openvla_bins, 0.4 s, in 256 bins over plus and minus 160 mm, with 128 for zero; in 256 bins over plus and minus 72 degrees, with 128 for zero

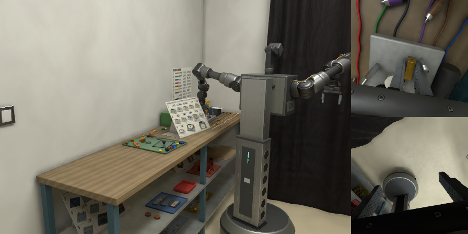R 1228 -118 2287, 0 98 20, 71 14 -69, 110. L 248 -2 2741, 0 98 20, -91 -8 40, 18. Base. Camera 612, 0 -98 -20

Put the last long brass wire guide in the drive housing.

128 128 128 128 128 128 255 129 119 127 128 128 128 67 128 128 128
